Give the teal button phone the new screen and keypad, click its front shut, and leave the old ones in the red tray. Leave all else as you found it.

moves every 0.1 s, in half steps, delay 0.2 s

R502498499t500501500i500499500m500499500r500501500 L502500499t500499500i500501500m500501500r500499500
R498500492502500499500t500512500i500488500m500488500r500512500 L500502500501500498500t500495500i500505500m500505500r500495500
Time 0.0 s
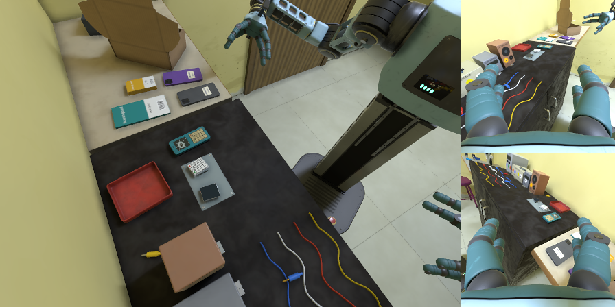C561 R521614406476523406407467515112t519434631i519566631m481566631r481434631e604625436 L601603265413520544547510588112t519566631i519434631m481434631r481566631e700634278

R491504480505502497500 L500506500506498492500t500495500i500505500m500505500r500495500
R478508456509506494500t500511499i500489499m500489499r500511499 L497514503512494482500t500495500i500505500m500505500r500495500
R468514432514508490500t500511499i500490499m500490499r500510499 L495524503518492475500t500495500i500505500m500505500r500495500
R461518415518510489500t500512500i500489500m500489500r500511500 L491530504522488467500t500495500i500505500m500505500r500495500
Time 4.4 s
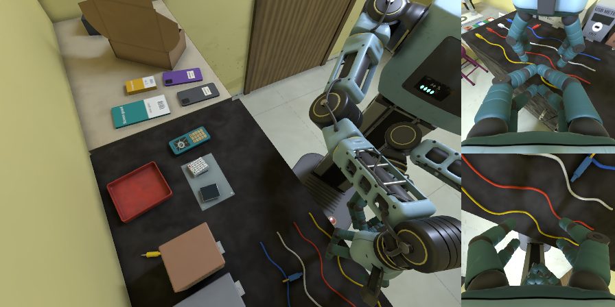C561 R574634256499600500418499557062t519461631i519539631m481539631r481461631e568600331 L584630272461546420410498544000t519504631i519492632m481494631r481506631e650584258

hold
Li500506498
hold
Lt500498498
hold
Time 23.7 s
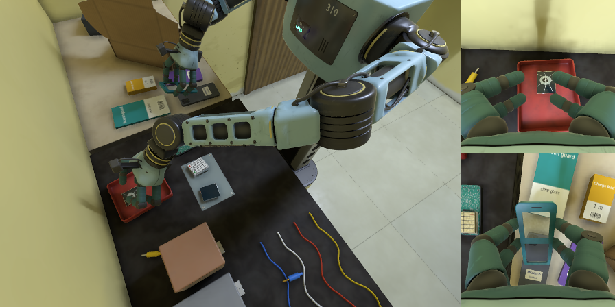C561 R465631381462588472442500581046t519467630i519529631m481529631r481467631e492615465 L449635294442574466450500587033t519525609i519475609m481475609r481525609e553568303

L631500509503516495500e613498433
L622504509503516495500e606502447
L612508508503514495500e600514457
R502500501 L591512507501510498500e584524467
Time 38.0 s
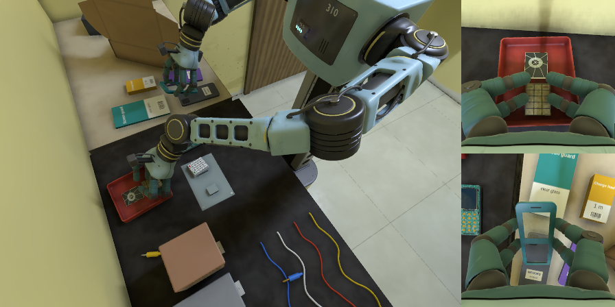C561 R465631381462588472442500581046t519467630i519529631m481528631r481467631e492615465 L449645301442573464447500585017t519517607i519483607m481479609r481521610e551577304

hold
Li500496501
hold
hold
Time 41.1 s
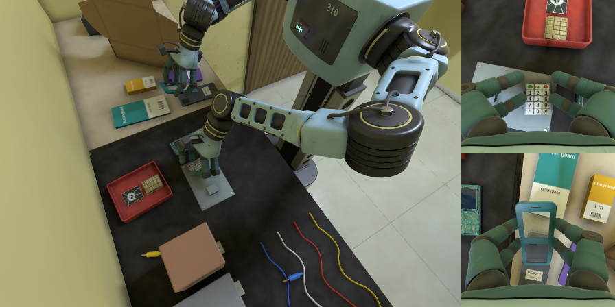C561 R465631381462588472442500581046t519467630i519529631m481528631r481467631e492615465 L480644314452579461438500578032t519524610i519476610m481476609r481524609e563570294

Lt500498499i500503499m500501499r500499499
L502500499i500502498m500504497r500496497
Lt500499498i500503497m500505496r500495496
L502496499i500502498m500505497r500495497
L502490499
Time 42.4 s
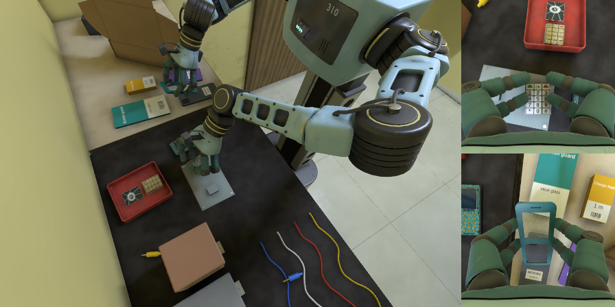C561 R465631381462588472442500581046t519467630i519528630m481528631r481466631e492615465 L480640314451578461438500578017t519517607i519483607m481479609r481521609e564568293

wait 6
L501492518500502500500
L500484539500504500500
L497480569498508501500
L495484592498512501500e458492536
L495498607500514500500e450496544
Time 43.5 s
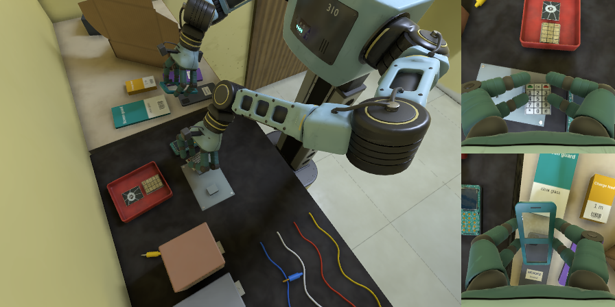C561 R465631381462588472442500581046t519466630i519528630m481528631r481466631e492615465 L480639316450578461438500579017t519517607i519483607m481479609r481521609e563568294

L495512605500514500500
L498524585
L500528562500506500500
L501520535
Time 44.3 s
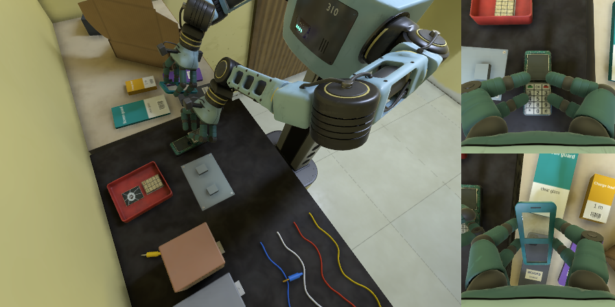C561 R465631381462588472442500581046t519466630i519528630m481528631r481466631e492615465 L478642341447578466446501584017t519517607i519483607m481479609r481521609e551569305

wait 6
L502504499
L501510498
L501514498
L502512499
hold
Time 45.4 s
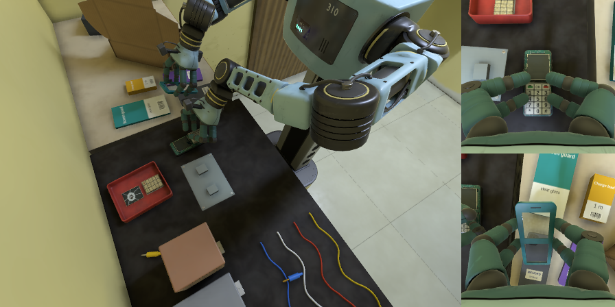C561 R465631381462588472442500581046t519466630i519528630m481528631r481466631e492615465 L478643341447578466446500584017t519517607i519483607m481479609r481521609e551570305

hold
Lt500502501i500498501m500503498r500497498
L504500499t500506502i500495502m500499500r500501500
Lt500508502i500492502m500496500r500504500
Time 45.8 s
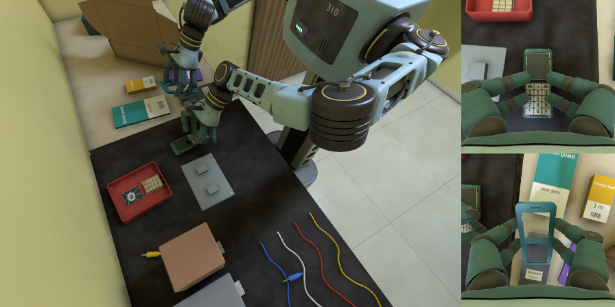C561 R465631381462588472442500581046t519466630i519528630m481528631r481466631e492615465 L478644341447578466446500584017t519517607i519483607m481479609r481521609e551571305

hold
L502500499i500496501r500504500
hold
Lr500501500
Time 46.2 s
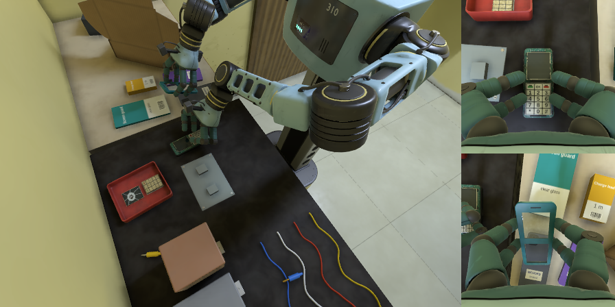C561 R465631381462588472442500581046t519466630i519528630m481528631r481466631e492615465 L478645341447578466446500584032t519524609i519476609m481476609r481524609e551571305

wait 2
L502480501
R503500497 L504458499
R507502486503500497500 L512436484502502499500
R510504468506502492500 L526428466
R514508445509502485500 L546438440503506497500
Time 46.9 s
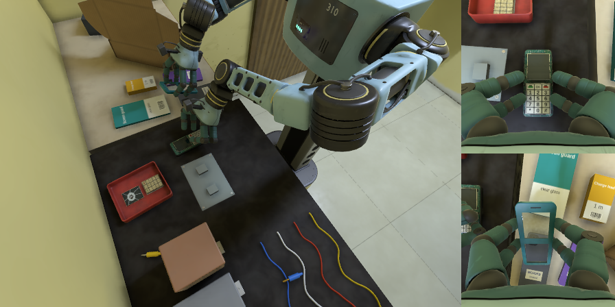C561 R465631381462588472442500581046t519466630i519528630m481528631r481466631e492615465 L478642341447578466446500584033t519525609i519475609m481475609r481525609e551569304

R520512420513502480500 L561454418503508495500t500503503i500497503m500497503r500503503
R524514405516502475500 L572466403504512493500t500515514i500483517m500483517r500517517e613474427
R528516395521504472500 L574472398504512493500t500514518i500483519m500483519r500517519
R529516391521504470500 L577474399504512493500i500487514m500487514r500513514
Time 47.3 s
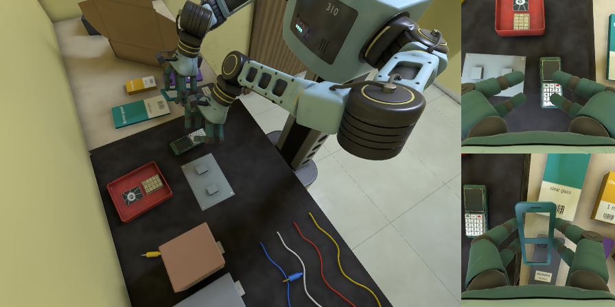C561 R466632376466591476442501582046t519466630i519528630m481528631r481466631e491616455 L483632335447578468448500586034t519525610i519475609m481475609r481525609e561563296

R529516391520504468500 L575476402504512493500t500506506
R528516395519502470500 L571478407502512493500
R524516405516502475500 L565480417502510493500t500502501
R521512424511502480500 L551482433500506494500
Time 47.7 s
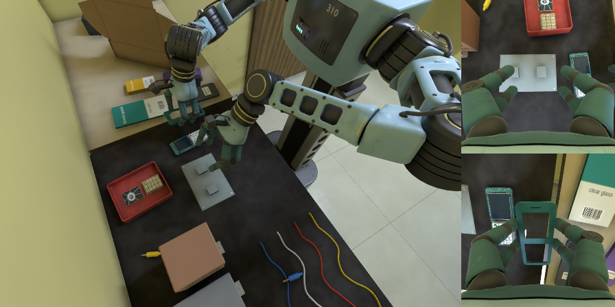C561 R471636355485598490444500583046t519466630i519528630m481528631r481466631e492611431 L496627315448582475455499589067t519541628i519458628m481458628r481542628e584562285

R517510446509502485500 L539486451501504496500
R509506471 L522492474
hold
hold
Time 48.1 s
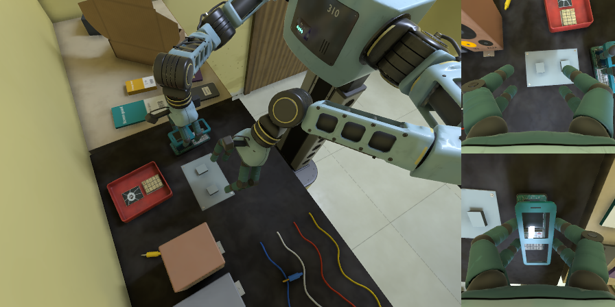C561 R475639342498600499445500584046t519466630i519528630m481528631r481466631e497602413 L505624303449583478460499592069t519543629i519457629m481457629r481543629e601565281

hold
L501498502
hold
R497504503498502501500
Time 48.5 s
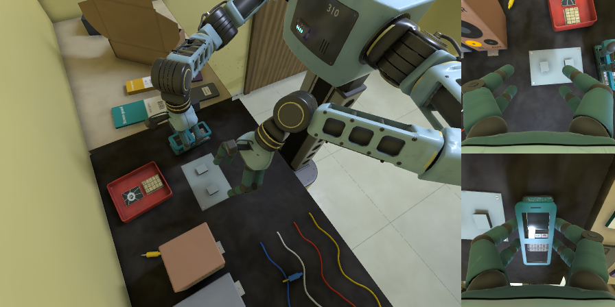C561 R475639339500600500446500584046t519466630i519528630m481528631r481466631e498601411 L507624301450584479460499592069t519543629i519457629m481457629r481543629e603565281

R492512502
R493520504
R497524503
R501524504
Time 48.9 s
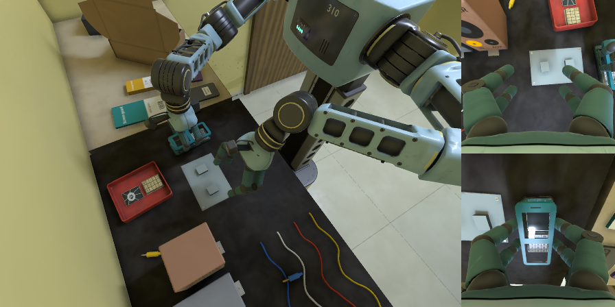C561 R475640339500600500446500584046t519466630i519528630m481528631r481466631e498601411 L507624301450584479460499592069t519543629i519457629m481457629r481543629e603565281

R501520502
R501516504
R501512504
hold
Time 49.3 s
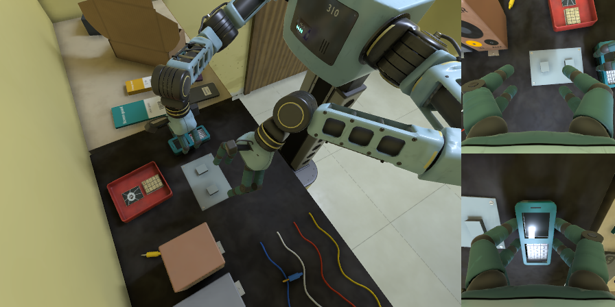C561 R474644339500600499446501584046t519466630i519528630m481528631r481466631e499603411 L507624301450584479460499592069t519543629i519457629m481457629r481543629e603565281

Rt500524494i500464483m500464483r500537488
Rt500508499i500487497m500487497r500513498
Rt500499500i500501500m500501500r500499500
Rt500497500i500503500m500503500r500497500
Rt500496500i500504500m500504500r500495500
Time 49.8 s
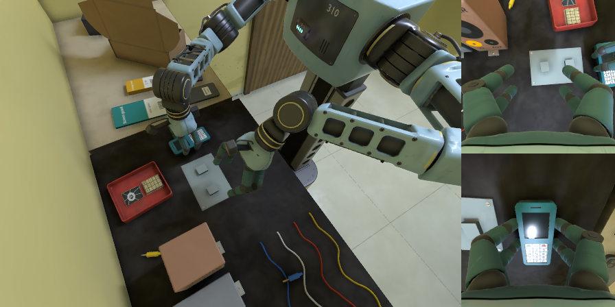C561 R474646339500600499446501584048t519466631i519529631m481529631r481465631e499603411 L507624301450584479460499592069t519543629i519457629m481457629r481543629e603565281

hold
Ri500504500m500504500r500498500
Rt500501500i500505500m500505500r500501500
Rt500501500r500501500
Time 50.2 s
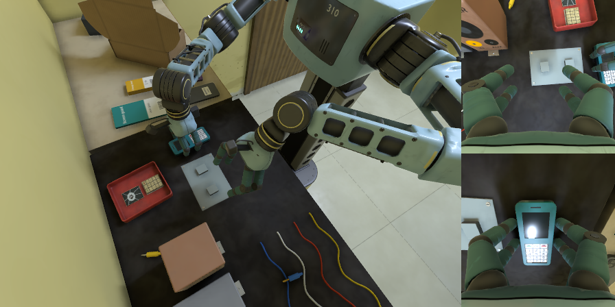C561 R474646339500600499446501584055t519462631i519533631m481533631r481461631e499603411 L507624301450584479460499592069t519543629i519457629m481457629r481543629e603565281

Rm500503500
hold
Rt500500501
hold
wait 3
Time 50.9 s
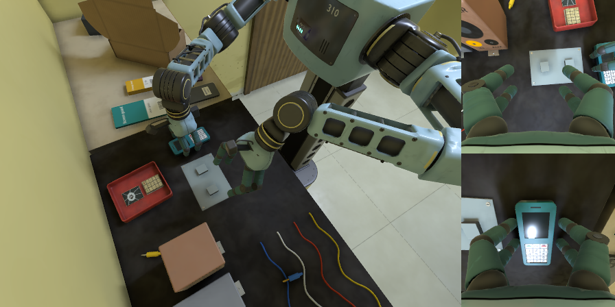C561 R474646339500600499446501584059t519462632i519537631m481538631r481461631e499603411 L507624301450584479460499592069t519543629i519457629m481457629r481543629e603565281

Re496492499
R502500506
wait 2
R503498503
hold
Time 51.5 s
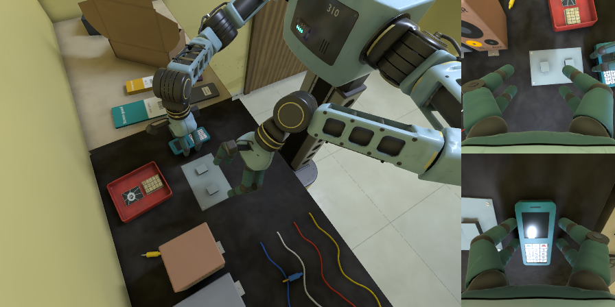C561 R474646340500600499446501584059t519462632i519537631m481538631r481461631e498603412 L507624301450584479460499592069t519543629i519457629m481457629r481543629e603565281

R502496501
R501484504497500505500
R501470504494500510500
R502466506489500520500
R503470505484500525500t500505500i500494501m500494501r500506500
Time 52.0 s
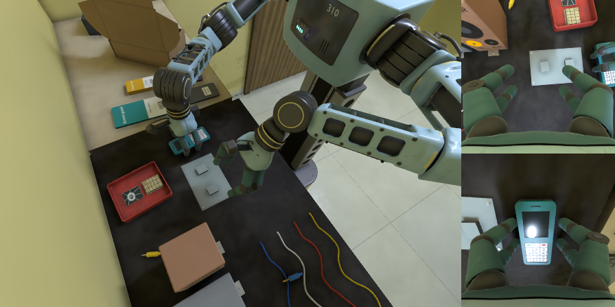C561 R474645339499600499446501584059t519462632i519537631m481538631r481461631e498603412 L507624301450584479460499592069t519543629i519457629m481457629r481543629e603565281

R503482505483500529500t500511500i500488501m500488501r500512500
R503492503481500530500t500512499i500488500m500488500r500512500
R502492501481500530500t500513500i500488500m500488500r500512500
R504490501481500530500t500504499i500495499m500495499r500505499
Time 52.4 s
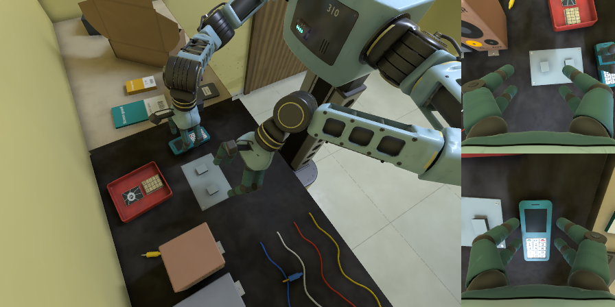C561 R474640340486599491446500584049t519467632i519532631m481533632r481466631e496606417 L507624301450584479460499592069t519543629i519457629m481457629r481543629e603565281

R502484501481500530500t500513496i500480494m500480493r500520494
R502486501481500530500t500504499i500494499m500494499r500506499
R502492499482500527500t500514496i500481493m500480493r500520493e493512529
R502502499483500523500t500497502i500504502m500504502r500497502
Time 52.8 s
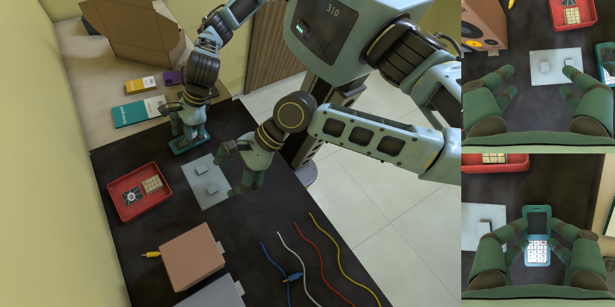C561 R474639339471594482446500584029t519478631i519522631m481523631r481476631e495611423 L507624301450584479460499592069t519543629i519457629m481457629r481543629e603565281

R502508499490500515500i500507503m500507503r500494503
R502512501
R501516504t500498501
R499518502
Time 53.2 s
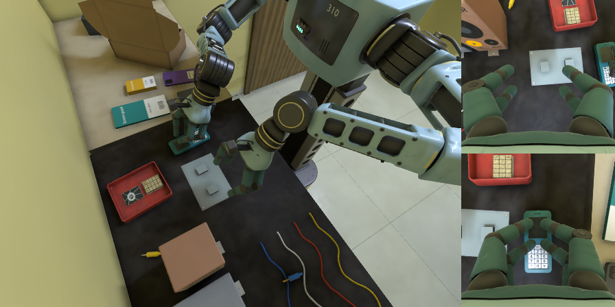C561 R474638339456585472446500584014t519483630i519514629m481514629r481486629e495613428 L507624301450584479460499592069t519543629i519457629m481457629r481543629e603565281

R496518501
R496520501
R496524499
R494526500m500501501r500498501
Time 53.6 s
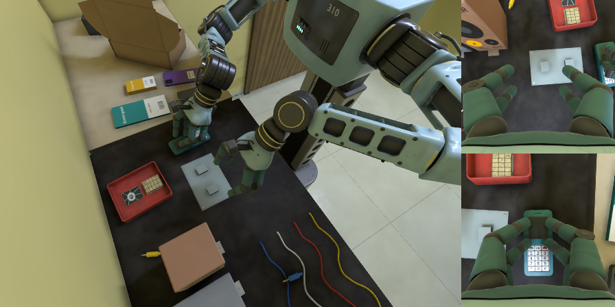C561 R474640338455584471446500584021t519481631i519519631m481518631r481482631e495614428 L507624301449584479460499592069t519543629i519457629m481457629r481543629e603565281

R494528500r500498501
hold
R497514503
R501502504m500502502
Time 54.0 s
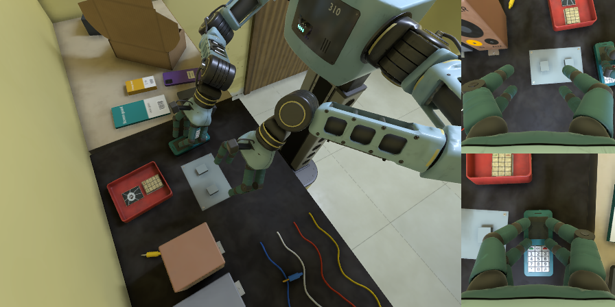C561 R474640338455584471446500584021t519481631i519519631m481518630r481482630e495614428 L508624301449584479460499592069t519543629i519457629m481457629r481543629e603565281

R501490504r500498502
R503480505t500494500i500507500m500509502r500491502
R503478505t500482500i500518500m500524501r500477501
Rt500481500i500519500
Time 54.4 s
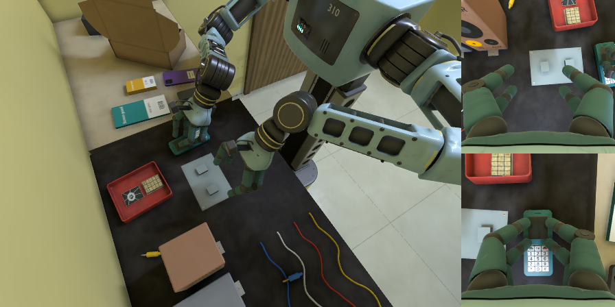C561 R474640338456585472446500584021t519481631i519519631m481518631r481481631e495614428 L507624301450584479460499592069t519543629i519457629m481457629r481543629e603565281

Rm500513499r500488499
R501498502m500504499
hold
hold
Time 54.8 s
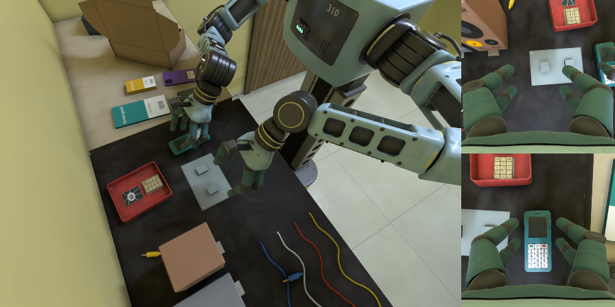C561 R474638339455585471446500584057t519463631i519536631m481539632r481461632e495614428 L507624301450584479460499592069t519543629i519457629m481457629r481543629e603565281

R501506502
R501512504
R501520504
R501524504
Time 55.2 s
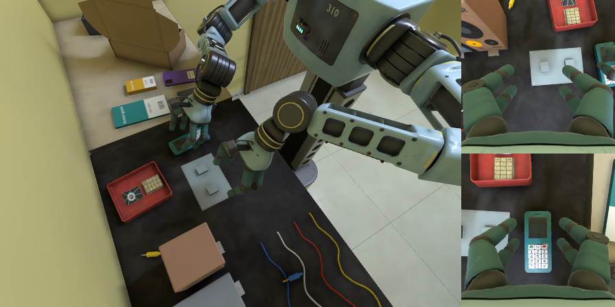C561 R474638339455585471446500584061t519461631i519539631m481539631r481461631e495614428 L507624301450584479460499592069t519543629i519457629m481457629r481543629e603565281

R501522502
R501518502
hold
R501506504
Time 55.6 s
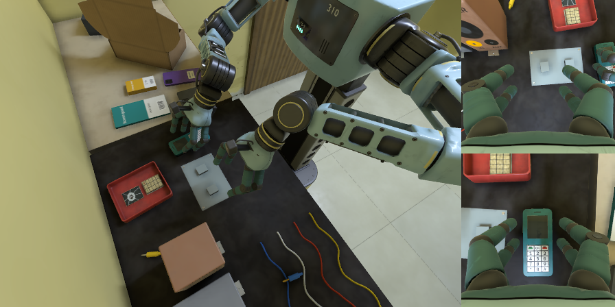C561 R474642339455585471446500584062t519461631i519539631m481539631r481461631e496615428 L507624301450584479460499592069t519543629i519457629m481457629r481543629e603565281

hold
hold
R501498502
Rt500505500i500495500m500495500r500505500
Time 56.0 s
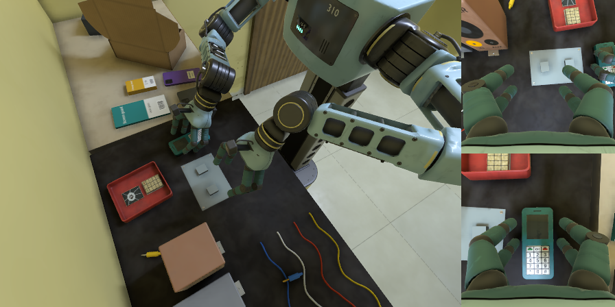C561 R474643339455585471446500584062t519461631i519539631m481539631r481461631e496616429 L507624301450584479460499592069t519543629i519457629m481457629r481543629e603565281

hold
Rt500505500i500495500m500495500
Rt500501500i500499500m500499500r500501500
Rt500509499i500487498m500487498r500514498
Rt500502500i500498500m500497500r500503500
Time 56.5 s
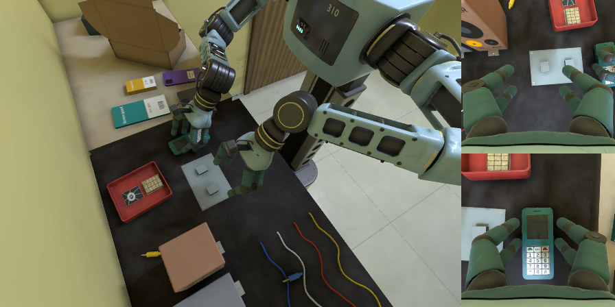C561 R474643339455585471446500584053t519466631i519535631m481535631r481465631e496616429 L507624301450584479460499592069t519543629i519457629m481457629r481543629e603565281

Rt500509498i500487497m500486497r500514497
Rt500498500i500503501m500499500r500501500
R501496504i500504501
R501492504m500499500e494492500
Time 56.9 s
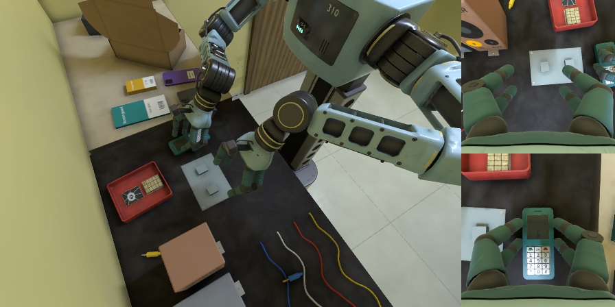C561 R474643339455585471446500584040t519471631i519528630m481532631r481467631e496616429 L507624301450584479460499592069t519543629i519457629m481457629r481543629e603565281

R501490504m500498500r500502500
R501492502r500503500
Rm500497500
Rr500503499
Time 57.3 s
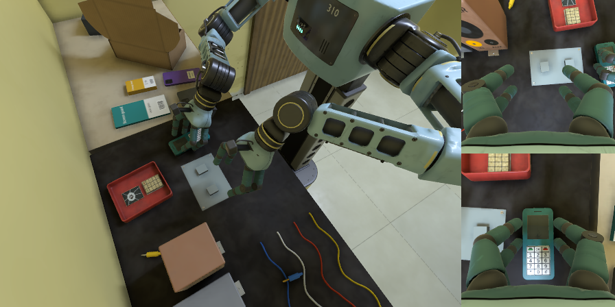C561 R474642339455585471446500584046t519469631i519531631m481533631r481466631e495615429 L507624301450584479460499592069t519543629i519457629m481457629r481543629e603565281

Rr500504499
Rm500496499
hold
R501500504
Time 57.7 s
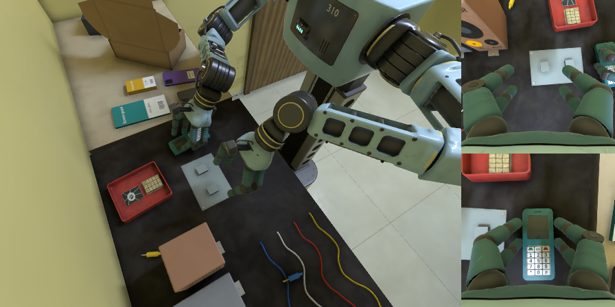C561 R474642339455585471446500584046t519469631i519531631m481533631r481467631e495615428 L507624301450584479460499592069t519543629i519457629m481457629r481543629e603565281

R501502504r500504499
R501506504m500495499
Rr500505499
R502504501
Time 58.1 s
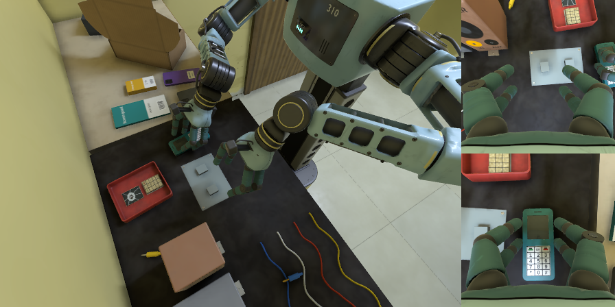C561 R474642339455585471446500584046t519469631i519531631m481533631r481467631e495615429 L507624301450584479460499592069t519543629i519457629m481457629r481543629e603565281

hold
Rt500491500i500509500m500504500r500496500
Rm500506500r500494500
Rm500506500r500493500
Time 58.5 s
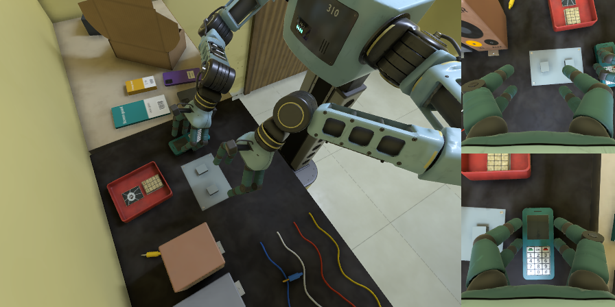C561 R474643339455585471446500584046t519469631i519531631m481533631r481467631e496615429 L507624301450584479460499592069t519543629i519457629m481457629r481543629e603565281

Rm500505500
hold
hold
R501488504
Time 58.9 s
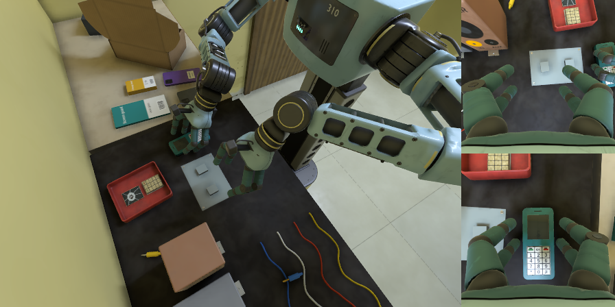C561 R474643338455585471446500584063t519460631i519540631m481539631r481461631e496615429 L507624301450584479460499592069t519543629i519457629m481457629r481543629e603565281

R501470504
R503444510t500488500i500512499m500512500r500488500
R508422521
R516414537i500509500m500509500r500491500e480478509
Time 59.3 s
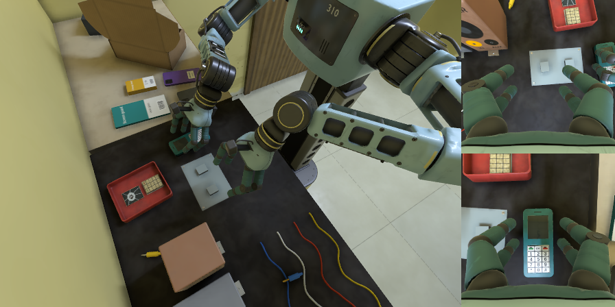C561 R474641339455585471446500584064t519459631i519540631m481541631r481460631e495615428 L507624301450584479460499592069t519543629i519457629m481457629r481543629e603565281

R523422556i500504500
R525436564
R524452558
R517468541
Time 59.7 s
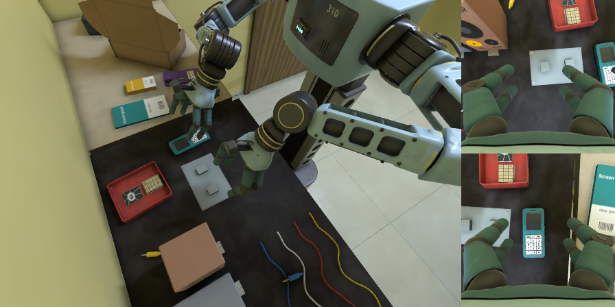C561 R477627345455584471446501584086t519448631i519551631m481551631r481449631e493612430 L507624301450584479460499592069t519543629i519457629m481457629r481543629e603565281

hold
hold
hold
hold
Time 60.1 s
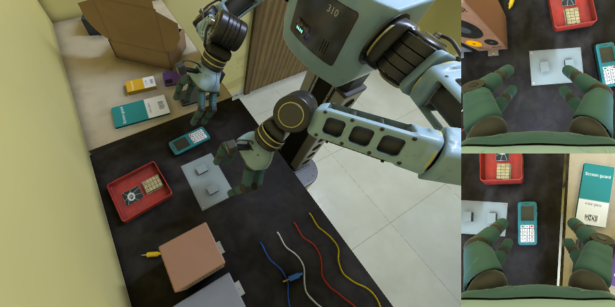C561 R480622351455585471446500584087t519448631i519551631m481551631r481449631e491611433 L507624301450584479460499592069t519543629i519457629m481457629r481543629e603565281

hold
hold
hold
hold
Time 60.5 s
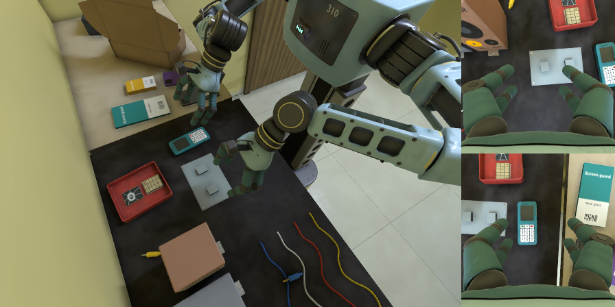C561 R480622351455585471446500584087t519448631i519551631m481551631r481449631e491611433 L507624301450584479460499592069t519543629i519457629m481457629r481543629e603565281

hold
hold
hold
hold
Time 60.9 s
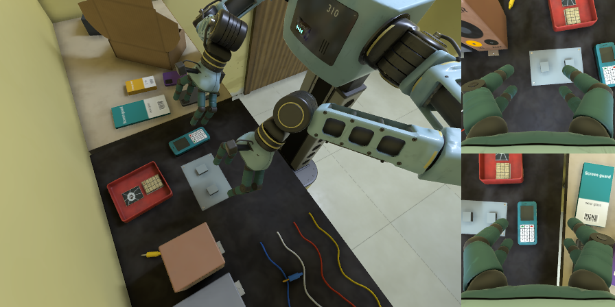C561 R480622351455585471446500584087t519448631i519551631m481551631r481449631e491611433 L507624301450584479460499592069t519543629i519457629m481457629r481543629e603565281

done
